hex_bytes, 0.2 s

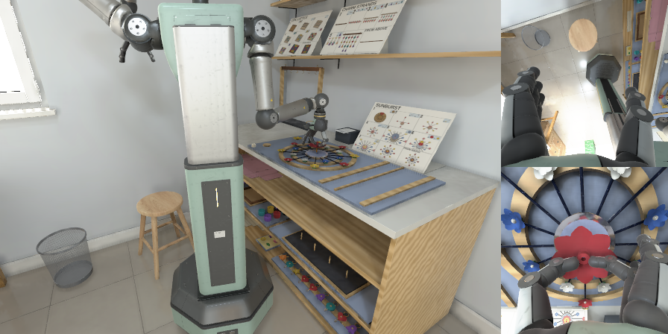R 350 435 1340, 0 100 -1, -53 1 85, 13, tips 0 -17 129, 23 83 143, 0 13 130, -23 83 143. L -578 -8 1446, 0 100 0, 98 0 19, 126, tips 0 76 145, 23 -74 147, 0 -74 147, -23 -74 147. Base. Camera 1308, -1 38 92, 100 2 0

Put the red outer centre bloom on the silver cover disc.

7E980181F800800800FFF800800800800800800800800800800800800800800800800800800000800800800800800800800800800800800800800800800
